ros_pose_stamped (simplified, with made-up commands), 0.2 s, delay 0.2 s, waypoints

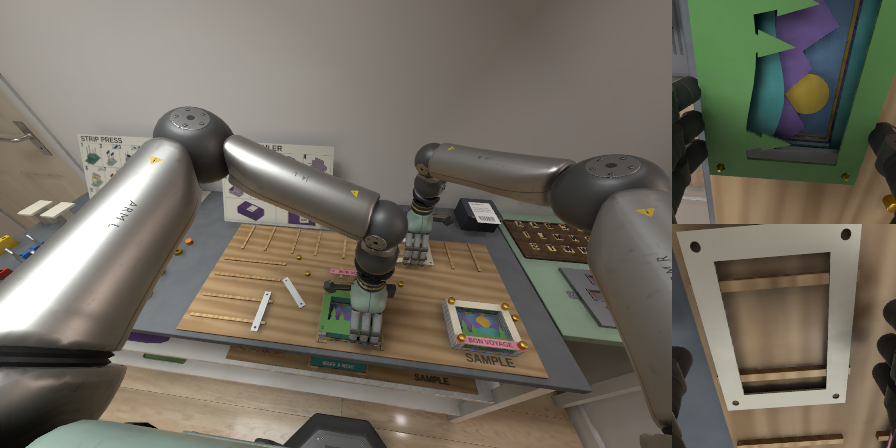R 653 -178 50, -2 -1 -100, -100 0 2, 122, tips 0 -71 145, 23 69 147, 0 69 147, -23 69 147. L 395 -30 63, -2 2 -100, 100 0 -2, 106, tips 0 65 145, 23 -58 147, 0 -59 147, -23 -59 146. Base. Camera 138 9 604, 72 8 -69, 11 -99 0
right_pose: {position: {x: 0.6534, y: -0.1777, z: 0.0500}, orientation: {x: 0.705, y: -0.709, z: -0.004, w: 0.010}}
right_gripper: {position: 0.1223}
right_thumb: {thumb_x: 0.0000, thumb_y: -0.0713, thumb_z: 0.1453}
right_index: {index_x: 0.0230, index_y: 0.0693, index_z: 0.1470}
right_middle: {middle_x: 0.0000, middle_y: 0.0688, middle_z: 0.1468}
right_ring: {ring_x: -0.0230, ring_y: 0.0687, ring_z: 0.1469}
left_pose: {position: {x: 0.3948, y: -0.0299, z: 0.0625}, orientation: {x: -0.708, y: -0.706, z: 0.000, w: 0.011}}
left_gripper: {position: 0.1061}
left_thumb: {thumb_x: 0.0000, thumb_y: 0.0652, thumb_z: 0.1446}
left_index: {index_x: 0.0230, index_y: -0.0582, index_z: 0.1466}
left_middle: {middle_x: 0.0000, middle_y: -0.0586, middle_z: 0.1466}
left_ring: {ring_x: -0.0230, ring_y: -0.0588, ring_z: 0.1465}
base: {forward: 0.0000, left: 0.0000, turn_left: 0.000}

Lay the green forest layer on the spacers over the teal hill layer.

right_pose: {position: {x: 0.6536, y: -0.1777, z: 0.0499}, orientation: {x: 0.705, y: -0.709, z: -0.004, w: 0.010}}
right_gripper: {position: 0.1220}
right_thumb: {thumb_x: 0.0000, thumb_y: -0.0706, thumb_z: 0.1454}
right_index: {index_x: 0.0230, index_y: 0.0692, index_z: 0.1470}
right_middle: {middle_x: 0.0000, middle_y: 0.0687, middle_z: 0.1469}
right_ring: {ring_x: -0.0230, ring_y: 0.0686, ring_z: 0.1470}
left_pose: {position: {x: 0.3956, y: -0.0292, z: 0.0490}, orientation: {x: -0.708, y: -0.706, z: 0.000, w: 0.011}}
left_gripper: {position: 0.0913}
left_thumb: {thumb_x: 0.0000, thumb_y: 0.0572, thumb_z: 0.1468}
left_index: {index_x: 0.0230, index_y: -0.0540, index_z: 0.1473}
left_middle: {middle_x: 0.0000, middle_y: -0.0549, middle_z: 0.1470}
left_ring: {ring_x: -0.0230, ring_y: -0.0550, ring_z: 0.1469}
base: {forward: -0.0004, left: 0.0001, turn_left: 0.000}
